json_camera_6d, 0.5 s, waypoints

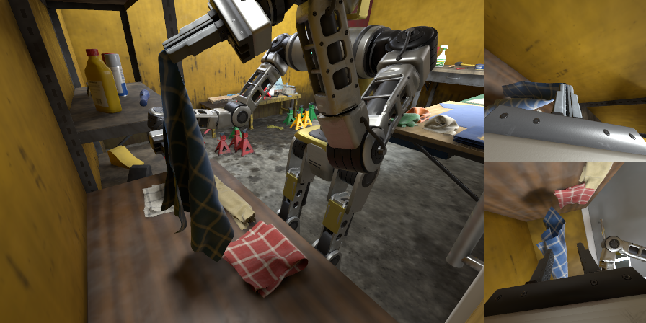R -145 -6 594, 56 60 -58, 82 -28 50, 45. L -92 -153 315, -88 48 2, -47 -86 21, 2. Base. Camera 1269, -2 -89 -46
{"right": {"position": [-0.145, -0.006, 0.594], "rotation": [-0.141, 0.751, 0.645, 0.819, -0.278, 0.502], "gripper": 0.045}, "left": {"position": [-0.092, -0.153, 0.315], "rotation": [-0.118, -0.170, -0.978, -0.469, -0.859, 0.205], "gripper": 0.002}, "base": [0.000, 0.000, 0.000]}

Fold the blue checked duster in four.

{"right": {"position": [-0.145, -0.006, 0.594], "rotation": [-0.141, 0.751, 0.645, 0.819, -0.278, 0.502], "gripper": 0.045}, "left": {"position": [-0.092, -0.153, 0.316], "rotation": [-0.118, -0.170, -0.978, -0.468, -0.859, 0.206], "gripper": 0.002}, "base": [0.000, 0.000, 0.000]}
